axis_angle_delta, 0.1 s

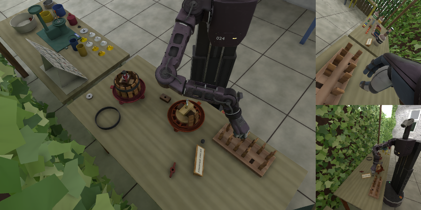R 482 59 212, -2 0 -100, 75 67 -2, 17, tips 13 24 105, 20 53 105, 5 54 105, -8 33 56, -18 33 50. Base. Camera 916 -205 1082, -54 -10 -83, -9 99 -7

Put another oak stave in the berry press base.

position: 2.6 5.1 -2.7; rotation: 0.06 -0.17 0.98 6.1; gripper: 1.7; thumb: 0.0 0.0 0.0; index: 0.0 0.0 0.0; ring: 0.0 0.0 0.0; little: 0.0 0.0 0.0
base: 0.0 0.0 0.0
